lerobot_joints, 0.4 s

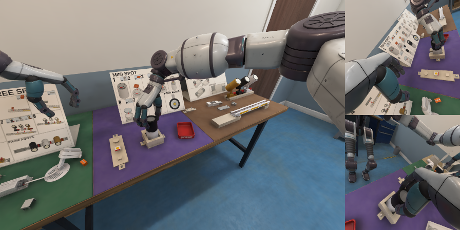R joints 144 27 -113 83 -33 73 91, 727 -3 923, 0 1 -100, -65 76 1, 48, tips 22 23 153, 34 91 154, 9 92 155. L joints 120 67 -63 109 90 -74 7, 725 310 1028, 0 0 -100, -82 57 1, 58, tips 21 -19 153, 33 -97 154, 9 -98 154. Torso joints 292. Base. Camera 262 -17 1260, 82 -15 -56, -18 -98 0
{"right_j1.pos": 144.3, "right_j2.pos": 26.6, "right_j3.pos": -113.5, "right_j4.pos": 83.5, "right_j5.pos": -32.9, "right_j6.pos": 73.5, "right_j7.pos": 91.0, "right_grip.pos": 41, "right_thumb_x.pos": 22.4, "right_thumb_y.pos": 23.0, "right_thumb_z.pos": 153.0, "right_index_x.pos": 33.6, "right_index_y.pos": 91.1, "right_index_z.pos": 154.3, "right_middle_x.pos": 9.2, "right_middle_y.pos": 92.2, "right_middle_z.pos": 154.6, "left_j1.pos": 119.7, "left_j2.pos": 67.3, "left_j3.pos": -63.4, "left_j4.pos": 108.7, "left_j5.pos": 90.4, "left_j6.pos": -74.4, "left_j7.pos": 6.8, "left_grip.pos": 48, "left_thumb_x.pos": 21.2, "left_thumb_y.pos": -19.2, "left_thumb_z.pos": 152.8, "left_index_x.pos": 33.3, "left_index_y.pos": -97.0, "left_index_z.pos": 154.3, "left_middle_x.pos": 8.9, "left_middle_y.pos": -97.6, "left_middle_z.pos": 154.5, "t1.pos": 291.5, "forward.pos": 0.0, "left.pos": 0.0, "turn_left.pos": 0.0}

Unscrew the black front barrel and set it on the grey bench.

{"right_j1.pos": 141.9, "right_j2.pos": 14.4, "right_j3.pos": -111.6, "right_j4.pos": 72.2, "right_j5.pos": -40.8, "right_j6.pos": 103.8, "right_j7.pos": 50.3, "right_grip.pos": 28, "right_thumb_x.pos": 23.0, "right_thumb_y.pos": 42.5, "right_thumb_z.pos": 149.2, "right_index_x.pos": 32.5, "right_index_y.pos": 81.2, "right_index_z.pos": 152.5, "right_middle_x.pos": 9.0, "right_middle_y.pos": 81.5, "right_middle_z.pos": 151.8, "left_j1.pos": 119.7, "left_j2.pos": 67.3, "left_j3.pos": -63.3, "left_j4.pos": 108.7, "left_j5.pos": 90.4, "left_j6.pos": -74.4, "left_j7.pos": 6.9, "left_grip.pos": 49, "left_thumb_x.pos": 20.7, "left_thumb_y.pos": -18.6, "left_thumb_z.pos": 153.1, "left_index_x.pos": 33.8, "left_index_y.pos": -97.8, "left_index_z.pos": 154.9, "left_middle_x.pos": 8.8, "left_middle_y.pos": -97.8, "left_middle_z.pos": 154.5, "t1.pos": 291.3, "forward.pos": 0.1, "left.pos": -0.1, "turn_left.pos": 0.0}
